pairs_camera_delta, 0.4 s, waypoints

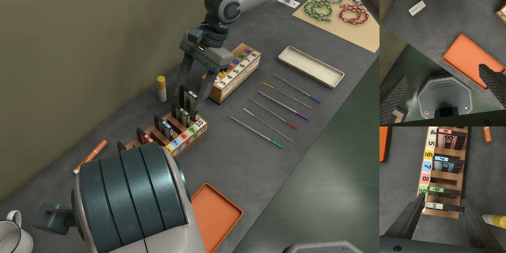R -5 -76 815, -31 76 57, -70 -59 40, 63. L -45 202 434, -1 58 82, -7 -82 57, 128. Camera 754, 1 -57 -82

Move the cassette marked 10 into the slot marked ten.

R: position x=+0 y=+7 z=+10 rotation rx=-0.1 ry=+0.2 rz=+0.0 grip=-11 | L: position x=+0 y=+0 z=+0 rotation rx=+0.0 ry=+0.0 rz=+0.0
